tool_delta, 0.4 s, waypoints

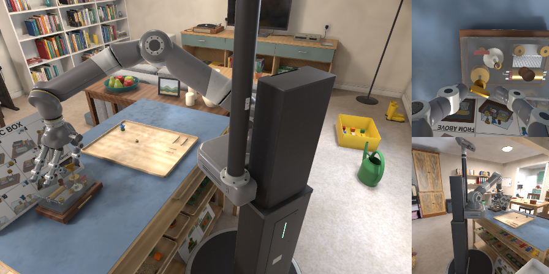R -524 636 806, 0 100 0, -40 0 -92, 36, tips 0 -30 176, 30 123 159, 0 29 178, -30 125 157. Base. Camera 1566, 0 54 84, 100 0 0

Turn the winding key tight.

R501501500500500505478t500513497i500499500m500483496r500496503 B500500500
